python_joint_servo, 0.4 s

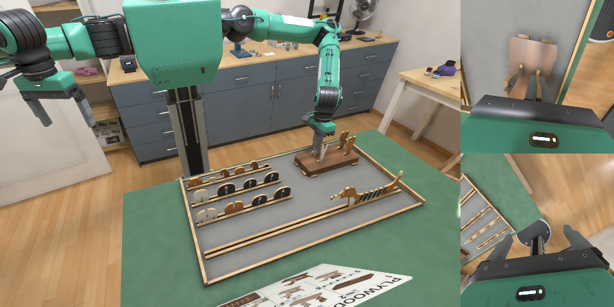R joints 99 74 -83 127 -78 101 -103, 427 -348 391, -1 0 -100, -39 -92 0, 110. L joints 30 81 -56 114 70 -64 -56, 438 455 94, 9 -5 -99, -100 -1 -9, 6. Torso joints 761. Base. Camera 1040 -106 687, -74 23 -64, 32 95 -3
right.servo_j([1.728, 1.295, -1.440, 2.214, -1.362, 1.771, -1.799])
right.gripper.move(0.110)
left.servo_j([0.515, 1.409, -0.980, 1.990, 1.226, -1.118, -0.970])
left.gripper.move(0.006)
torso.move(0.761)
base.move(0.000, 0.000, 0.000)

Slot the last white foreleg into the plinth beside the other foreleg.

right.servo_j([1.728, 1.294, -1.440, 2.215, -1.361, 1.771, -1.798])
left.servo_j([0.521, 1.395, -0.982, 1.980, 1.220, -1.154, -0.970])
left.gripper.move(0.000)
